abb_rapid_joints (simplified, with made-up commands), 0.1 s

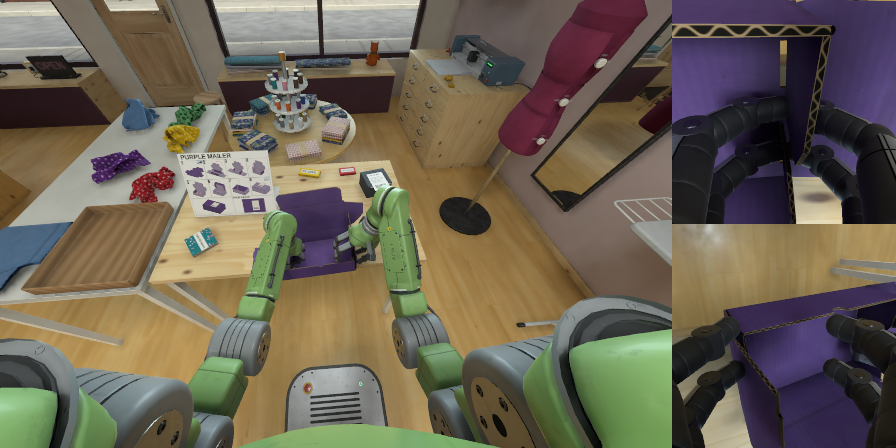R joints -5 -9 48 82 132 161 34, 463 -73 144, -1 37 -93, -2 93 37, 59, tips 18 -38 146, 18 37 146, -18 38 147, -18 -39 147. L joints -10 -10 58 47 32 -107 -45, 533 128 20, 13 1 -99, -2 100 1, 0, tips 19 10 147, 18 -3 138, -18 -6 140, -18 7 141. Torso joints 739. Base. Camera 104 -6 779, 61 -4 -79, -7 -100 0
T_ROB_R: MoveAbsJ [-4.9,-8.9,47.7,82.3,132.3,161.5,33.7], v10, fine, tool0;
T_ROB_R: g_MoveTo 59.4;
T_ROB_R: Set_thumb [18.5,-37.9,146.5];
T_ROB_R: Set_index [18.4,37.4,146.4];
T_ROB_R: Set_middle [-18.4,38.0,146.5];
T_ROB_R: Set_ring [-18.4,-38.6,146.8];
T_ROB_L: MoveAbsJ [-9.6,-10.3,58.5,47.5,32.4,-107.3,-45.1], v10, fine, tool0;
T_ROB_L: g_MoveTo 0.0;
T_ROB_L: Set_thumb [18.6,9.7,146.5];
T_ROB_L: Set_index [18.4,-3.0,138.2];
T_ROB_L: Set_middle [-18.4,-5.8,140.1];
T_ROB_L: Set_ring [-18.4,7.5,140.8];
Set_torso [739.3];
Set_base [0.0,0.0,0.0];

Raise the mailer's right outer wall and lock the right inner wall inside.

T_ROB_R: MoveAbsJ [-10.0,-3.9,39.0,86.3,136.6,156.3,43.0], v400, fine, tool0;
T_ROB_R: g_MoveTo 59.7;
T_ROB_R: Set_thumb [18.5,-37.4,146.5];
T_ROB_R: Set_index [18.4,37.8,146.4];
T_ROB_R: Set_middle [-18.4,38.3,146.1];
T_ROB_R: Set_ring [-18.4,-35.2,146.7];
T_ROB_L: MoveAbsJ [-9.4,-9.7,57.1,46.8,32.2,-105.9,-46.0], v80, fine, tool0;
T_ROB_L: g_MoveTo 0.2;
T_ROB_L: Set_thumb [18.7,-0.8,142.5];
T_ROB_L: Set_index [18.4,8.8,132.4];
T_ROB_L: Set_middle [-18.4,9.0,133.0];
T_ROB_L: Set_ring [-18.4,-8.8,133.0];
Set_base [0.0,-0.1,0.0];
